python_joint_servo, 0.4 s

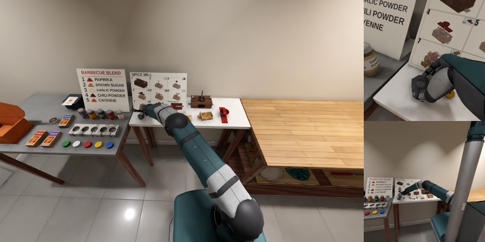R joints -35 71 53 9 45, 705 488 20, 0 51 -86, 100 1 0, 24, tips 15 20 124, 16 73 125, 7 44 63. Torso joints 658. Base. Head 0 49. Camera 18 173 747, 66 0 -75, 0 -100 0
arm.servo_j([-0.605, 1.232, 0.930, 0.165, 0.777])
arm.gripper.move(0.024)
arm.move_thumb(0.015, 0.020, 0.124)
arm.move_index(0.016, 0.073, 0.125)
arm.move_middle(0.007, 0.044, 0.063)
torso.move(0.658)
base.move(0.000, 0.000, 0.000)
head.move(0.002, 0.855)

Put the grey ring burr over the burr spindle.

arm.servo_j([-0.604, 1.212, 0.876, 0.285, 0.678])
arm.gripper.move(0.009)
arm.move_thumb(0.016, 0.033, 0.122)
arm.move_index(0.017, 0.058, 0.122)
head.move(0.001, 0.853)
